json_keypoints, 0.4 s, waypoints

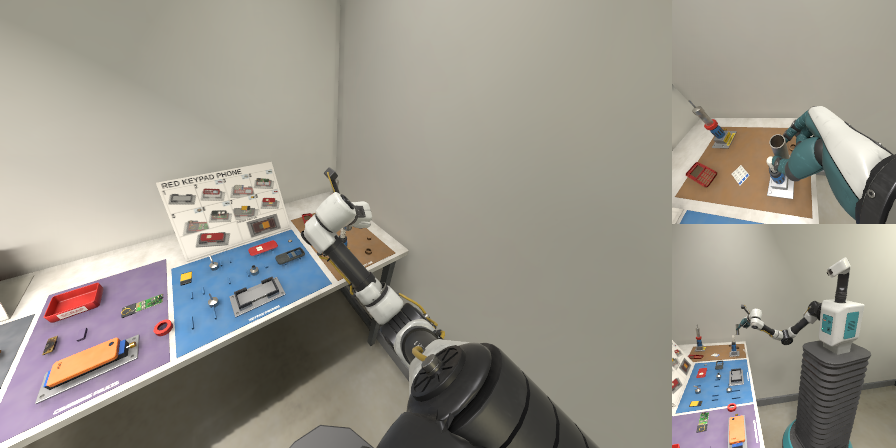R 480 -522 221, 64 -26 -72, -37 -93 0, 10, tips 15 28 124, 15 61 125, 7 45 63, -10 43 56, -22 42 51. Base. Head -43 35. Camera 74 -66 638, 57 -56 -59, -69 -73 2
{"arm": {"points": [403.3, -491.4, 308.1, 485.7, -508.4, 221.2, 474.4, -536.5, 221.3], "thumb": [15.0, 27.6, 124.0], "index": [15.5, 60.8, 125.1], "middle": [6.5, 45.0, 62.6], "ring": [-9.9, 43.3, 55.6], "little": [-21.7, 41.6, 51.1]}, "base": [0.0, 0.0, 0.000], "head": [-0.758, 0.605]}

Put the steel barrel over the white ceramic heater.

{"arm": {"points": [431.6, -504.3, 305.7, 512.1, -525.0, 218.5, 504.6, -543.5, 218.3], "thumb": [16.3, 42.6, 120.0], "index": [17.9, 46.3, 120.1], "middle": [6.5, 45.0, 62.5], "ring": [-10.1, 43.6, 55.4], "little": [-21.1, 40.8, 51.3]}, "base": [0.0, -0.1, 0.000]}
